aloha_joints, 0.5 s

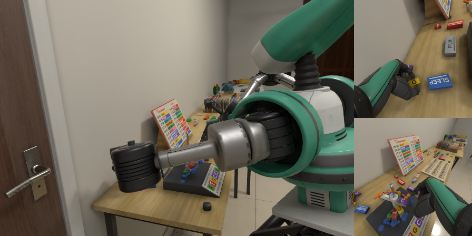R joints 121 22 -109 130 -124 92 -16, 440 8 176, 38 35 -85, 72 -69 3, 17, tips 15 25 124, 15 70 125, 6 44 72, -10 42 64, -22 38 59. L joints 83 57 -91 82 90 -36 6, 614 260 15, -5 -16 -99, -94 33 0, 17, tips 15 -24 124, 16 -69 125, 6 -43 75, -10 -40 66, -21 -39 60. Torso joints 213. Base. Camera -171 680 519, 73 -64 -25, -66 -75 -4
[1.454, 0.991, -1.594, 1.422, 1.562, -0.633, 0.105, 0.18, 0.015, -0.024, 0.124, 0.016, -0.069, 0.125, 0.006, -0.043, 0.075, -0.010, -0.040, 0.066, -0.021, -0.039, 0.060, 2.114, 0.389, -1.909, 2.269, -2.172, 1.606, -0.278, 0.18, 0.015, 0.025, 0.124, 0.015, 0.070, 0.125, 0.006, 0.044, 0.072, -0.010, 0.042, 0.064, -0.022, 0.038, 0.059, 0.213, 0.000, 0.000, 0.000]

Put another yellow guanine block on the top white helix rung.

[1.445, 0.987, -1.593, 1.411, 1.570, -0.627, 0.091, 0.00, 0.015, -0.033, 0.124, 0.015, -0.064, 0.126, 0.006, -0.043, 0.075, -0.010, -0.040, 0.066, -0.021, -0.039, 0.060, 2.135, 0.396, -1.886, 2.161, -1.991, 1.752, -0.163, 0.18, 0.016, 0.025, 0.124, 0.015, 0.069, 0.125, 0.006, 0.044, 0.074, -0.010, 0.041, 0.065, -0.021, 0.039, 0.059, 0.213, 0.000, 0.000, 0.000]
